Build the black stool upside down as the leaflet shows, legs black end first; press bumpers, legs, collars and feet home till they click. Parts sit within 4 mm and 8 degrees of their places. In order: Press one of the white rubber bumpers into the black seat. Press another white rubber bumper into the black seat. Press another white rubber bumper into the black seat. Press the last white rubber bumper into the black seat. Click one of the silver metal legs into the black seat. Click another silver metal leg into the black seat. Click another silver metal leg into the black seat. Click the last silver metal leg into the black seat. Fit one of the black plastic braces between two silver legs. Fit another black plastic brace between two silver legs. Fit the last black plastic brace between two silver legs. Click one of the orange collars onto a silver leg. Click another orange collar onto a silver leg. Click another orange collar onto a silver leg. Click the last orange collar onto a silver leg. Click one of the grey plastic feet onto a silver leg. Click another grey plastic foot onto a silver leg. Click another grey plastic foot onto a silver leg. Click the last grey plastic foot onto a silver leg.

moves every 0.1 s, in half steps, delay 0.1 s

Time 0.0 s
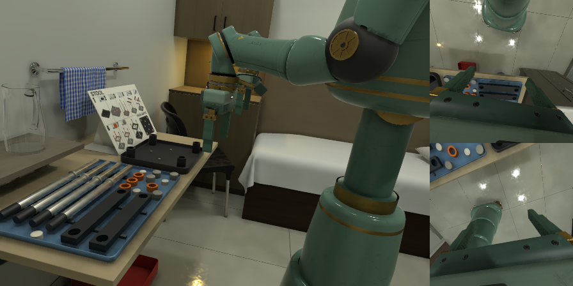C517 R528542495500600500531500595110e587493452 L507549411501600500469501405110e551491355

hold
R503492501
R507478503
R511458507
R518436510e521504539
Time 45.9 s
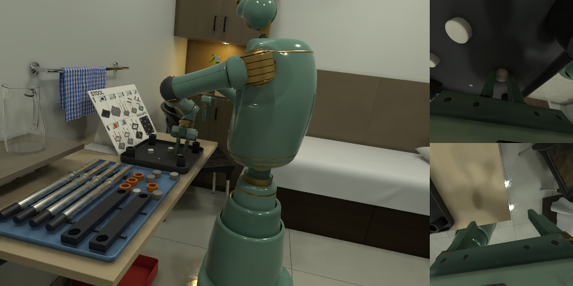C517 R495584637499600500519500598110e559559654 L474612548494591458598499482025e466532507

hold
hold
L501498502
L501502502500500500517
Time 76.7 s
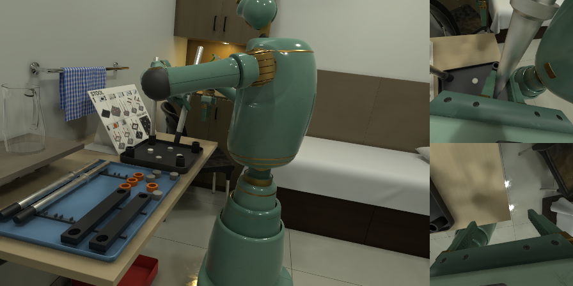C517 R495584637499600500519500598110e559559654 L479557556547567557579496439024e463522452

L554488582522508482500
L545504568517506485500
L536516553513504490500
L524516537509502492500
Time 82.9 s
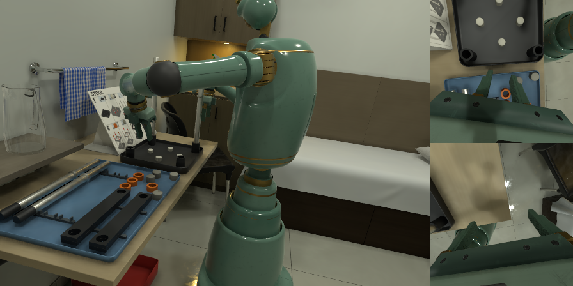C517 R495584637499600500519500598110e559559654 L442584510517594529589498455037e470517436

L438516407468490517500
L435516403467488515500
L437516405469488514500
L437516405469488514500
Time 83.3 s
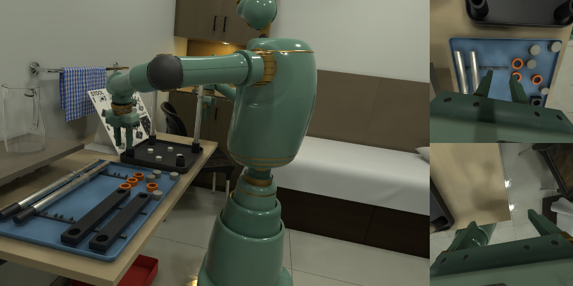C517 R495584637499600500519500598110e559559654 L428588489505600507593498464037e471513433

L438514407468488512500
L437514405466488513500
L437514405465490512500
L439514406467490511500
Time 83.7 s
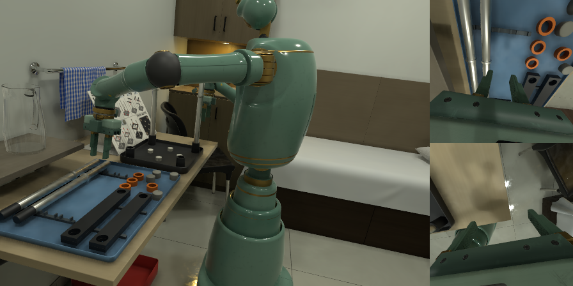C517 R495584637499600500519500598110e559559654 L415591467497599483596498472037e470511435

L441516409468488510500
L445520416468490510500
L454530430472492507500
L465538444478492506500
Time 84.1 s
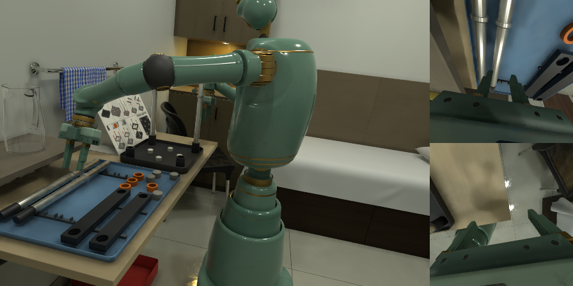C517 R495584637499600500519500598110e559559654 L402596448494592461598498480037e466513442

L479534464484496505500
L489526481490498503500
L495514491495500503500
hold
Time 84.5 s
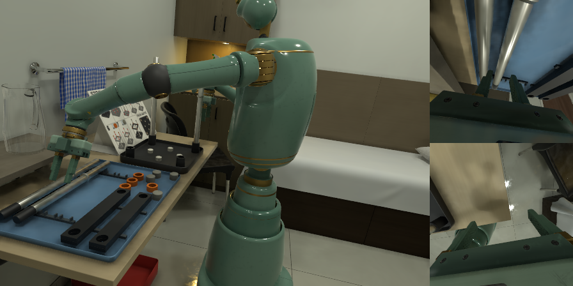C517 R495584637499600500519500598110e559559654 L398603441493587452599499484037e463520450

hold
hold
L501510502
L501520502
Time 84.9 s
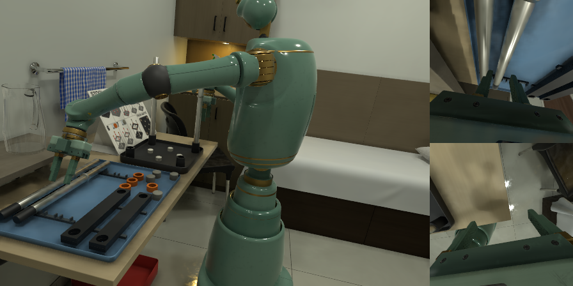C517 R495584637499600500519500598110e559559654 L398603441492587451599499483037e463520450

L501526502
L500530500
L501532502
L501528502
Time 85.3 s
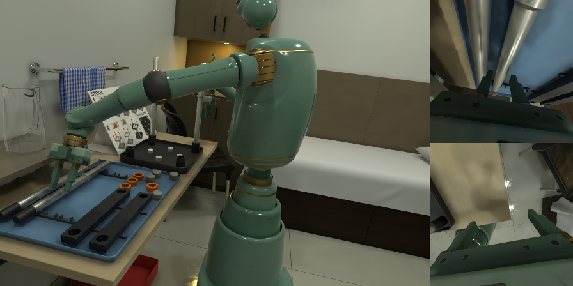C517 R495584637499600500519500598110e559559654 L398609441492587451599499483037e463525453

L503522501
L502514499
hold
L500500500
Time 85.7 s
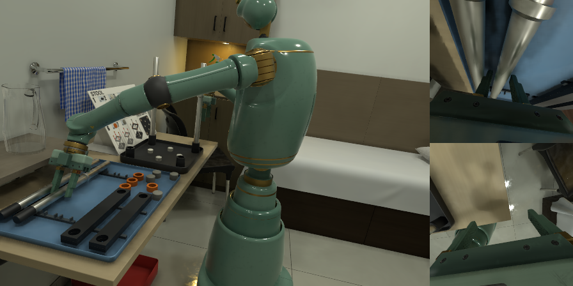C517 R495584637499600500519500598110e559559654 L398614441492587451599499483037e463528456

L500500500500500500463
L500500500
hold
hold
